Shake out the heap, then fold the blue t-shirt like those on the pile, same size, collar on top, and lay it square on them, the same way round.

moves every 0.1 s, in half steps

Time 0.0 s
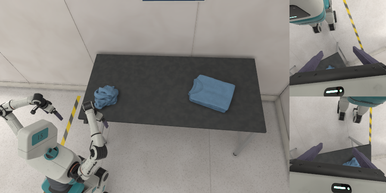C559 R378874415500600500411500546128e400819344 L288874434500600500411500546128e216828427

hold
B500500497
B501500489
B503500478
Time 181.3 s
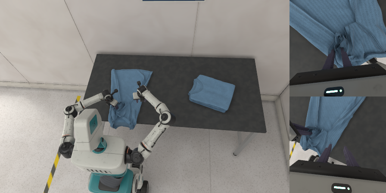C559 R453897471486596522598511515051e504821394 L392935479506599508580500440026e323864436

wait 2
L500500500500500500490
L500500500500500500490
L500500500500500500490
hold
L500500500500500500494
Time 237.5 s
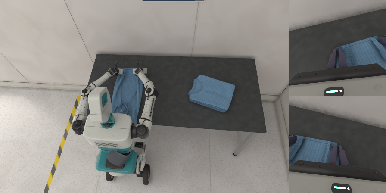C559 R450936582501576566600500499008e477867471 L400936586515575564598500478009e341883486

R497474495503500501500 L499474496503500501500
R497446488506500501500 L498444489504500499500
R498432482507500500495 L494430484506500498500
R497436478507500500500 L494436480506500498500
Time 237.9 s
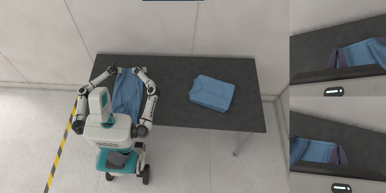C559 R449925579501572569600500499007e482860469 L399925583515573567598500478008e336879486

R498442475507500500500 L495444474509500499500
R497446471507500500500e525450476 L496446469509500499500
R494448463507500500500e524450475 L494448463508500497500
R494448456509500499500e528452470 L496450457508500497500
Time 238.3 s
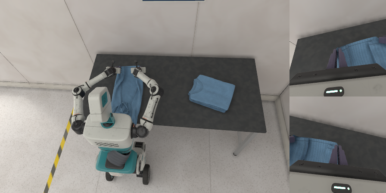C559 R448913572501568573600500499004e488849463 L398913575516568572598500478008e326875485

R496452450509500499500e531456467 L494452451509500499500
R495454446508500502500e532460465 L495454446509500499500
R493458440507500500500 L493458440506500498500
R492464441507500500500 L493462440506500498500e466478489
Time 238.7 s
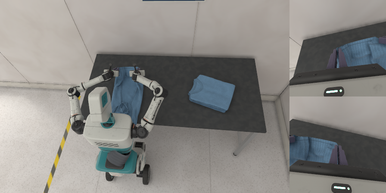C559 R447903559501562578600500499004e495840455 L397903563517563576598500478008e317871483

R494478463 L494478463e481484493
R499494488 L498494489
hold
hold
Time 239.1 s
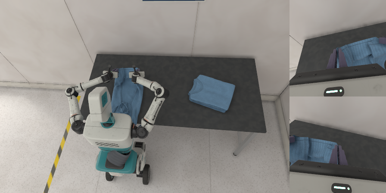C559 R446901556501562579600500499004e497838452 L396901560517562577598500478008e315869482

hold
hold
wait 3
B497500500
B489500500
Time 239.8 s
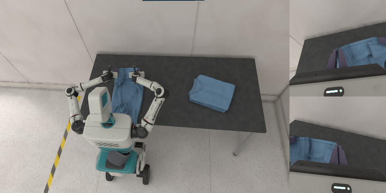C559 R446901556501562579600500499004e497838452 L396901560517562577598500478008e315869482

B479500500
B468500500
L501498497 B458500500
B450500500
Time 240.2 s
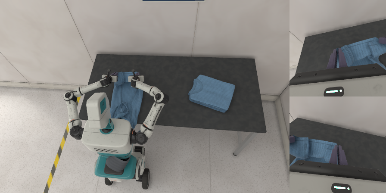C559 R445902543501562579600500499004e496838439 L395902547517562576598500478008e313869469

B444500501
B439500501
B436500500
B435500500
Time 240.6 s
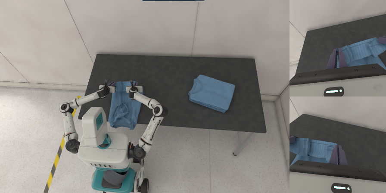C559 R442901516501562579600500499004e493838412 L392901520517562577598500478008e310869442

B437500500
B440500500
B445500500
B451500501
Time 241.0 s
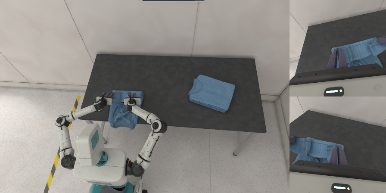C559 R439901489501562579600500499004e490838386 L389901493517562577598500478008e307869415

B459500501
B468500500
B478500500
B489500500
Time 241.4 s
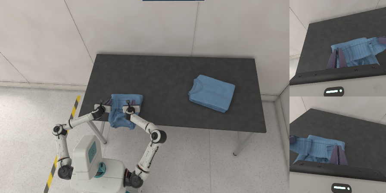C559 R437901474500562579600500499004e488838371 L387901477517562577598500478008e306869400

hold
hold
hold
hold
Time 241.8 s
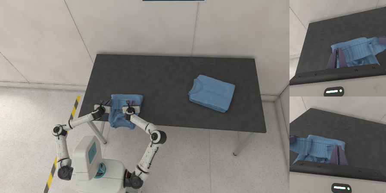C559 R437901474500562579600500499004e488838370 L387901477517562577598500478008e305869400

hold
hold
hold
R499502496506488501500 L499502496503512498500
R499504491510478501500 L499506491509524496500
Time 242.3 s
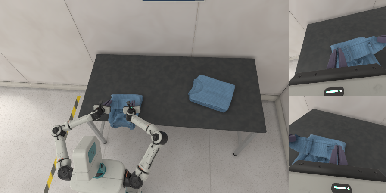C559 R437902473496560580600501505004e490839369 L387902477522560577596499472008e304870399

R498508487511474502500 L497506488511528495500
R497508485509472503500 L498506487511528495500
R497508485511472502500e555544475 L498508487511526495500
R497508485511472502500 L498508487511526495495
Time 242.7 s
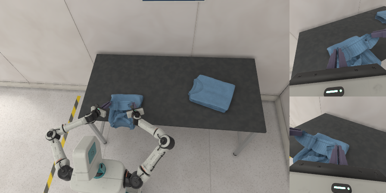C559 R436903470478553582597501525004e501845364 L386903474540552575588500453008e292875394

R498510487512472504500 L498508487508528494500
R497510485512474504500 L499510484508528494500
R497508485513476506500e538548475 L499510484512524492500
R497508485514478507500e538560475 L497510485514522488500
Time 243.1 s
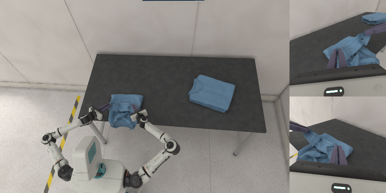C559 R436905466461543581590500544004e510855359 L386905470557544570577500437008e283879388

R499510484514480510500e534564475 L497510485513522487500
R499510484515480512500 L497510485513520487500
R499510484517480511500 L497512485513520487500
R499512484517478511500 L498514482513520487500
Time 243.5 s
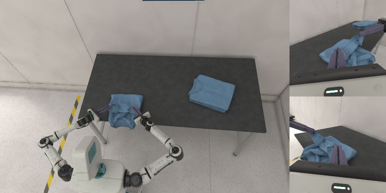C559 R435908463445530578582501557004e516868353 L385908467571530563567499425006e276883382

R498512482517478511500 L499512481513520487500
R497512481515480512500 L501514480513520487500
R497514481517486515500e508562480 L498512482514514481500
R497514481519492518500 L498510479514510478500
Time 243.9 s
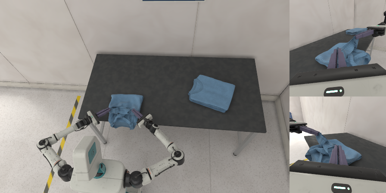C559 R434911458433515573574501567004e519880349 L385911462581515556557500418005e273885378

R499512481522494519500 L498514479515508476500
R500514478522494519500 L497514478515506476500
R497516478521494520500 L496516476515506476500
R497516478521496520500 L497516478516504477500
